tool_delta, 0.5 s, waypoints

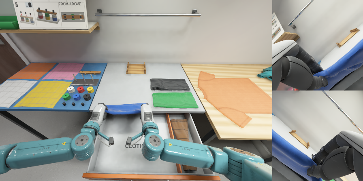R 42 478 323, 0 78 63, 1 -63 78, 0, tips 16 37 126, 21 51 126, 3 49 126. L -164 478 325, 1 77 63, -1 63 -77, 0, tips 14 -36 125, 19 -52 126, 4 -51 126. Base. Head 0 45. Camera 1292, 0 71 71, 100 0 0

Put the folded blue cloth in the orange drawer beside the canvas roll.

R492500446528500500500t502521492i498486494m502492496 L508499446471500500499t503481493i500514494m500506497 B500500500 E500500
